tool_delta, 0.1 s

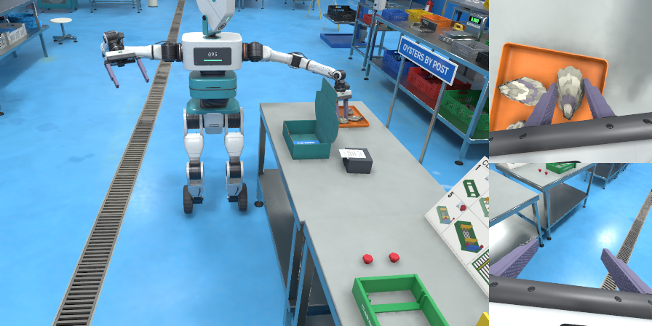R -493 594 1650, 46 58 -67, -82 0 -57, 128. L 600 949 2061, 14 94 -31, -91 0 -41, 51. Base. Camera 972, 1 52 85, 100 -2 0

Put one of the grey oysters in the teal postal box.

R500500500 L503519471501498494491 B500500500
